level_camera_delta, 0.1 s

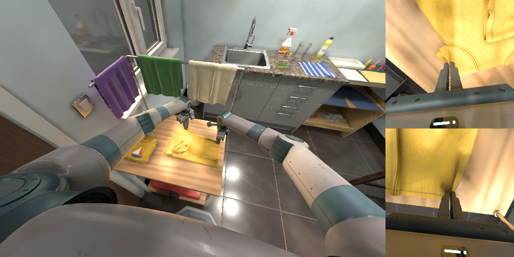R 185 803 499, 0 100 1, 23 -1 97, 5. L -53 803 630, 0 100 0, -70 0 -71, 5. Base. Head 14 52. Camera 1618, 0 79 61, 100 0 0

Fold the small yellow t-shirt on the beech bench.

R500502498500500500501 L499500499500499500501 B500500500 E501500
